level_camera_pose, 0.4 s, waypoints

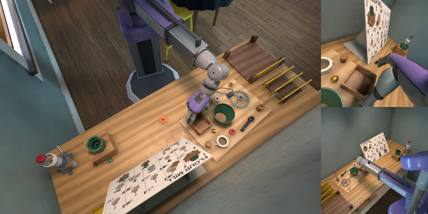R 126 737 292, 8 99 -10, -79 0 -62, 93, tips 15 -10 122, 24 103 119, 6 105 123, -9 32 81, -20 33 73. Base. Camera 843, -7 91 42, 100 8 0
R531684323508599490421500438093t500500500i500500500m500500500r500500500l500500500 B500500500

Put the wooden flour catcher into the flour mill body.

R532691323509599489422500437093i499500500r501500498l502499498
